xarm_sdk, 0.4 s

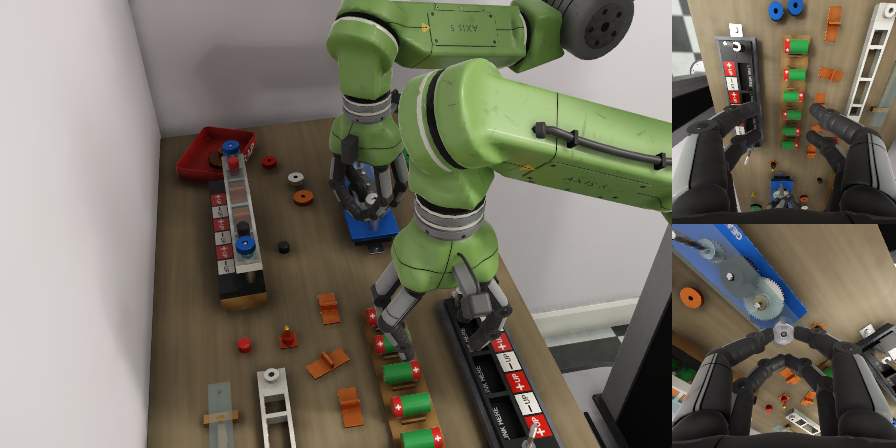R 438 -120 88, 0 0 -100, -75 66 0, 17, tips 18 -16 146, 18 17 146, -18 5 145, -18 -4 145. L 426 165 150, 0 0 -100, 100 0 0, 55, tips 18 36 146, 18 -36 146, -18 -36 147, -18 36 146. Base. Camera 587 585 683, -11 -74 -66, -98 17 -3
right.set_servo_cartesian([438.0, -119.6, 87.8, 179.8, 0.0, -131.5])
right.set_gripper_position(113)
right.move_thumb(17.6, -16.1, 146.0)
right.move_index(18.4, 16.6, 145.9)
right.move_middle(-18.4, 5.2, 145.4)
right.move_ring(-18.4, -4.4, 145.4)
left.set_servo_cartesian([426.4, 165.0, 150.3, -179.9, -0.1, 89.9])
left.set_gripper_position(374)
left.move_thumb(18.4, 35.7, 146.3)
left.move_index(18.4, -35.7, 146.5)
left.move_middle(-18.4, -35.6, 146.5)
left.move_ring(-18.4, 35.7, 146.5)
base.move(0.0, 0.0, 0.0)

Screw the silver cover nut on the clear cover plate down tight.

right.set_servo_cartesian([443.1, -128.0, 88.1, 179.7, -0.1, -163.9])
right.set_gripper_position(14)
right.move_thumb(18.0, 7.6, 134.7)
right.move_index(18.4, -16.5, 128.5)
right.move_middle(-18.4, -25.8, 124.5)
right.move_ring(-18.4, 26.6, 124.4)
left.set_servo_cartesian([426.4, 165.2, 150.3, -179.9, 0.0, 89.9])
left.set_gripper_position(377)
left.move_thumb(18.4, 35.4, 146.3)
left.move_middle(-18.4, -36.0, 146.5)
base.move(0.0, -0.1, 0.0)
